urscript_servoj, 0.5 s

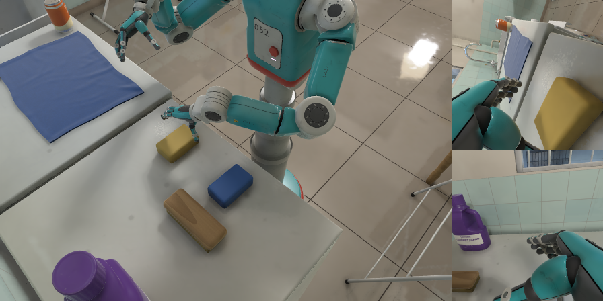R joints 39 31 -1 129 51 -87 76, 376 -117 262, 31 79 -53, 94 -34 4, 63, tips 10 -8 81, 14 69 82, 3 70 83, -8 70 80, -19 69 68. L joints 59 28 -66 97 69 -52 -38, 368 -24 72, 31 -11 -94, 0 99 -12, 63, tips 10 19 75, 14 -81 75, 2 -81 76, -8 -81 74, -19 -78 61. Torso joints 387. Camera 671 448 729, -41 -43 -81, -70 71 -2
servoj([0.6872, 0.5461, -0.0105, 2.2571, 0.8820, -1.5245, 1.3265]) # right
rq_move(0) # right
set_thumb([0.010, -0.008, 0.081]) # right
set_index([0.014, 0.069, 0.082]) # right
set_middle([0.003, 0.070, 0.083]) # right
set_ring([-0.008, 0.070, 0.080]) # right
set_little([-0.019, 0.069, 0.068]) # right
servoj([1.0282, 0.4946, -1.1454, 1.6919, 1.2125, -0.9130, -0.6643]) # left
rq_move(0) # left
set_thumb([0.010, 0.019, 0.075]) # left
set_index([0.014, -0.081, 0.075]) # left
set_middle([0.002, -0.081, 0.076]) # left
set_ring([-0.008, -0.081, 0.074]) # left
set_little([-0.019, -0.078, 0.061]) # left
set_torso([0.387])

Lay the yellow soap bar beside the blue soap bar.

servoj([0.9659, 0.3977, -1.1746, 1.4533, 1.2557, -0.8079, -0.8653]) # left
set_thumb([0.010, 0.014, 0.078]) # left
set_index([0.014, -0.075, 0.079]) # left
set_middle([0.002, -0.076, 0.080]) # left
set_ring([-0.008, -0.076, 0.077]) # left
set_little([-0.019, -0.073, 0.064]) # left
